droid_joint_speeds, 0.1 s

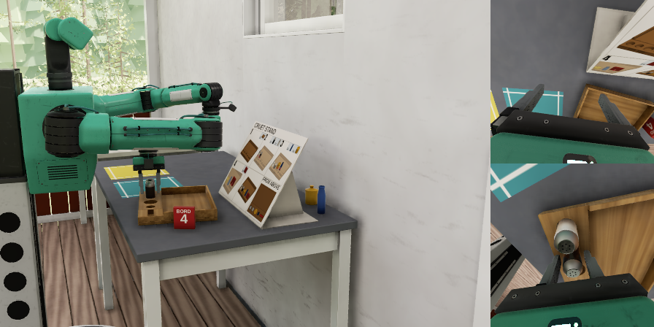R joints 86 -5 -98 110 90 -95 32, 321 102 56, -2 -21 -98, 99 -11 0, 46. L joints 92 46 -83 103 93 -98 57, 579 228 182, 0 0 -100, 0 -100 0, 110. Torso joints 570. Base. Camera 155 -1697 546, 27 94 -22, 96 -28 -1

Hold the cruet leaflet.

[0.07, 0.00, 0.01, 0.01, 0.07, 0.01, 0.01, 0.58, -0.15, 0.13, 0.00, 0.16, -0.30, 0.37, -0.36, 0.36, 0.061, 0.000, 0.000, 0.00]
